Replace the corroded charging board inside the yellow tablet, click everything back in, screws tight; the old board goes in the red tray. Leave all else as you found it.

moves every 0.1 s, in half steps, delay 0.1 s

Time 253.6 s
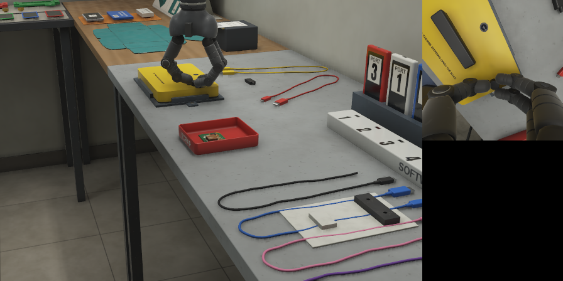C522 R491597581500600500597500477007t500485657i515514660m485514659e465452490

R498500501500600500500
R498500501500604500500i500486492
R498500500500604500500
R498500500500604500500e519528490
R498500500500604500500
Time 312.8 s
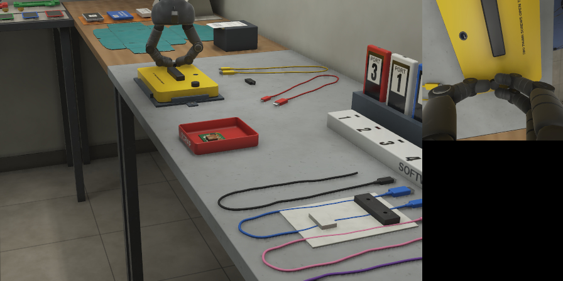C522 R477598627500600500400500505006t500485658i515512660m485515661e484475523

R496498499499600498500
R496498501500600498500
R496498501500600500500e513522499
R496498501500600500500
R496498501498600500500e512522503
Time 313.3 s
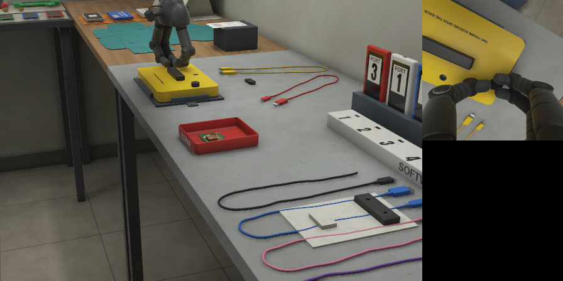C522 R476598626500600501443499582005t500485658i515510660m485515661e487480522

R496496501498600500500
R496498501498602500500
R493498502500602500500e508520502
R495498503500602500500i500492493m500482489
R495498503500602500500i500495497
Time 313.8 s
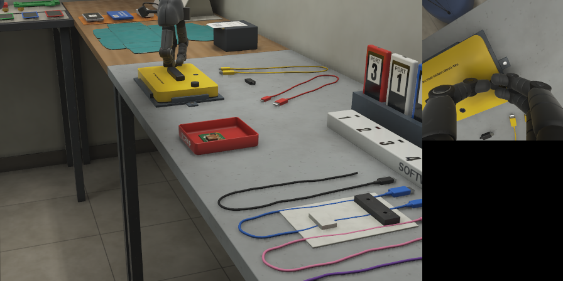C522 R476598626500600500529500596003t500485658i515505656m485515661e488483522

R495498503500590500500e510520500
R497498503500556500500i500499500m500481488
hold
Ri500501501m500482489
Rt500515490m500481487
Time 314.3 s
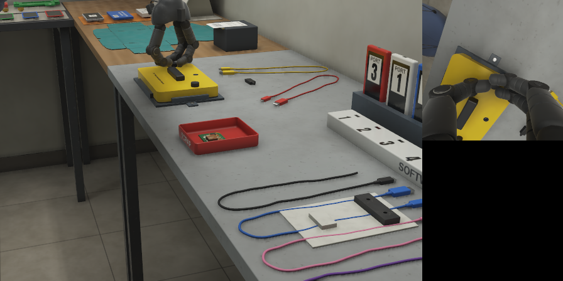C522 R476598626500600500572500569001t500486658i515503656m485515661e490486522

R498496501t500510494m500487493
R498490501502502500500t500502498i500501500m500497498e497494497
R498482501502504500500t500499500m500501500e492484498
R497480503500504500500t500497500i500503500m500502500e490478500
R498480501500502500500t500496500i500504500m500504500e487476503
R498476500500498500500t500494500i500510501m500506500e482464500
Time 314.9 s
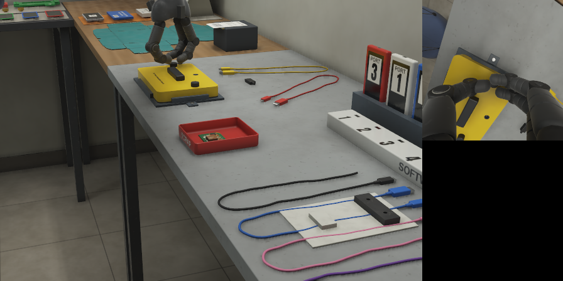C522 R475595627500600500574500567004t500484658i515504656m485517661e488483522

R499462498500486500500t500487501i500520503m500513499e476454496
R496446499500462500500t500481503i500526506m500519504
R498436500500440500500t500481510i500530518m500524517
R498436500500422500500t500482516i500518515m500517515
R498438500500412500500
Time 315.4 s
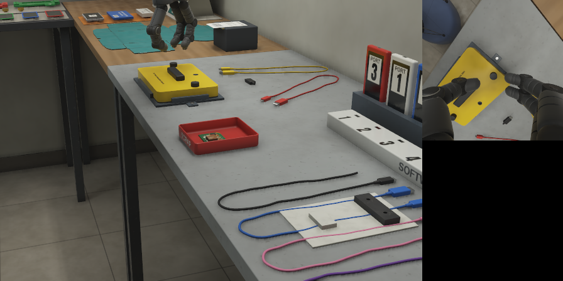C522 R476584627500600500549500587055t500462665i515537669m485542673e482471520

R498438500500404500500i500505505
R498438500500406500500i500505503
R498446500500418500500e480470497
R498456500500432500500t500500499e484478500
R498468500500448500500e487484503
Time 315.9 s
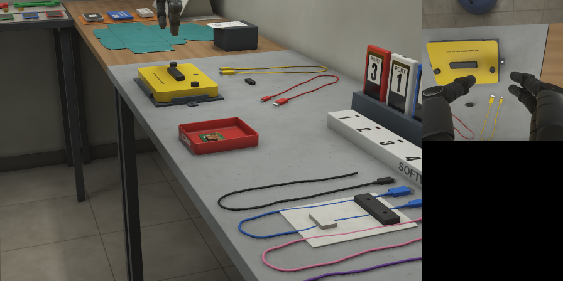C522 R476569626500600501472499596070t500453675i515545677m485546677e475461518

R498478500500466500500
R496486499500482500500
R496492499
hold
hold
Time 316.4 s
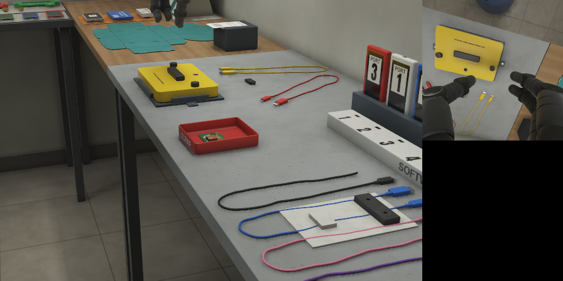C522 R476565627500600501452499588070t500453675i515545677m485546677e472457518

hold
hold
hold
hold
hold
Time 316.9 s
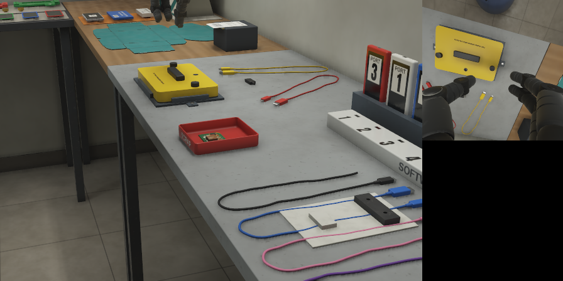C522 R476565627500600500452500588070t500453675i515545677m485546677e472457518

hold
hold
hold
hold
hold
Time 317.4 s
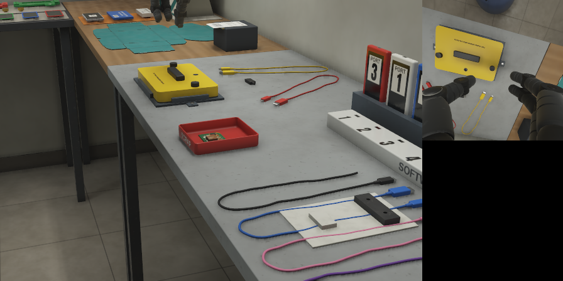C522 R476565627500600500452500588070t500453675i515545677m485546677e472457518

done
